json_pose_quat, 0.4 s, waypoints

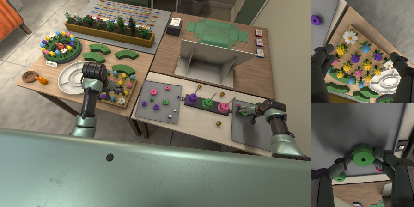R 491 -538 26, 29 -8 -95, 27 96 0, 43, tips 0 -31 146, 12 30 147, -12 29 147. L 451 290 172, 10 5 -99, -43 90 0, 112, tips 0 65 145, 12 -64 147, -12 -64 147. Base. Camera 115 6 815, 43 5 -90, 10 -99 0
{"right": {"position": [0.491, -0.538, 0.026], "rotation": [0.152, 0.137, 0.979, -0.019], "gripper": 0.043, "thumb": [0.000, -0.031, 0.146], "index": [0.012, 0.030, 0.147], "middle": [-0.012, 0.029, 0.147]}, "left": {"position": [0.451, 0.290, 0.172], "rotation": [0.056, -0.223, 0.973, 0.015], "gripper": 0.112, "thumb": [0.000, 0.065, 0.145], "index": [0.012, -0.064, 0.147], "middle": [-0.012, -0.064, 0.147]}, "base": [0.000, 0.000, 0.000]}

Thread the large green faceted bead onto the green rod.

{"right": {"position": [0.491, -0.538, 0.040], "gripper": 0.027, "thumb": [0.000, -0.018, 0.142], "index": [0.012, 0.020, 0.145], "middle": [-0.012, 0.020, 0.145]}, "left": {"thumb": [0.000, 0.065, 0.146]}}
